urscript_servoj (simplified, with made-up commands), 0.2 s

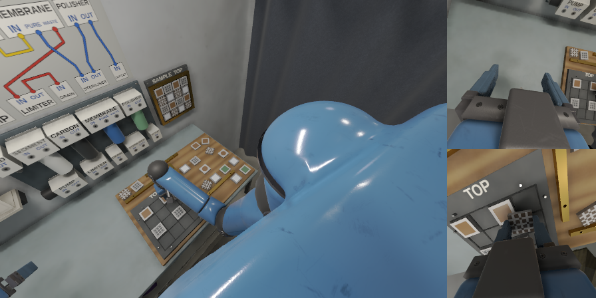R joints -12 11 100 0 -111 23, 485 -133 68, 0 -1 -100, -20 -98 1, 47. L joints 22 7 137 14 -109 -13, 491 330 267, 60 0 -80, 0 -100 0, 94. Torso joints 740. Base. Camera 82 -56 820, 43 -46 -77, -73 -68 0
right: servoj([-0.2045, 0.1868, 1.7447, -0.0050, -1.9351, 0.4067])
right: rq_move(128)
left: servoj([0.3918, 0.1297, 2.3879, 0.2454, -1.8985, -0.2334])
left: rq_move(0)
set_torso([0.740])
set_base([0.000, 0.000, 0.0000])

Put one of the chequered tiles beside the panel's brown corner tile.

right: servoj([-0.3196, 0.1987, 1.7311, 0.0049, -1.9326, 0.4553])
right: rq_move(155)
left: servoj([0.3930, 0.1295, 2.3877, 0.2469, -1.8982, -0.2338])
set_base([0.000, 0.000, 0.0006])
